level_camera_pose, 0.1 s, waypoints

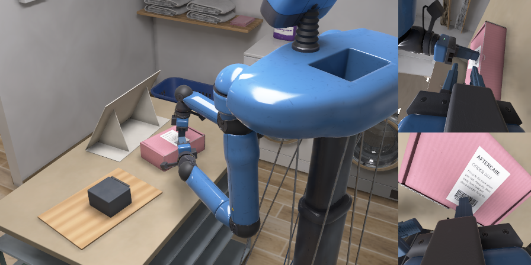R -84 1078 1707, -7 100 4, 1 -4 100, 0. L -75 1034 1603, -13 10 99, 8 99 -9, 30. Base. Camera 1169, 0 52 85, 100 1 0
R479770677493600504501496600000 L481758651487510599508599491030 B500500500

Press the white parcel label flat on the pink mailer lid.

R479765679493600504501496600020 L481757648487510599509599491038 B500500501
